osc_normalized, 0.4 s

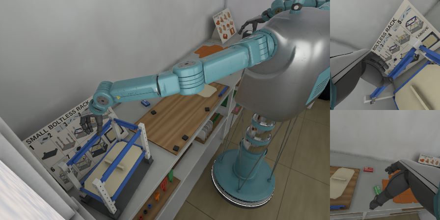R 412 -301 354, 8 39 -92, 99 -15 2, 96, tips 15 -12 123, 21 106 124, 4 106 125. L 297 844 283, -13 21 -97, -89 -45 2, 28, tips 15 -26 124, 21 -69 126, 4 -68 126. Base. Camera -318 897 835, 63 -42 -65, -60 -80 -6

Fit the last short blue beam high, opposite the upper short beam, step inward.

[0.000, 0.000, 0.000, 0.000, 0.000, 0.000, -1.00, 0.000, 0.000, 0.000, 0.000, 0.000, 0.000, 0.000, 0.000, 0.000, 0.093, -0.454, 0.254, -0.022, 0.111, -0.007, 0.41, 0.000, 0.000, 0.000, 0.000, 0.000, 0.000, 0.000, 0.000, 0.000, 0.000, 0.000, 0.000]
